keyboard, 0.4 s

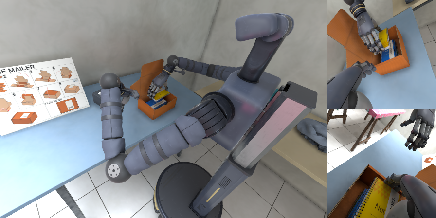R 59 586 813, 1 100 -1, -67 0 -75, 96, tips 16 -24 117, 21 114 119, 4 113 124, -12 114 118, -28 104 103. L -100 530 592, -1 100 0, -40 0 -92, 96, tips 15 32 111, 21 -125 111, 4 -126 112, -12 -126 109, -29 -121 88. Base. Camera 703, 10 65 75, 99 -15 0

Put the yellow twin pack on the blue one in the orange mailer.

R> a2 f11 w3 thumb -1 0 0 index 0 -1 1 middle 0 -2 0 ring 0 -1 1
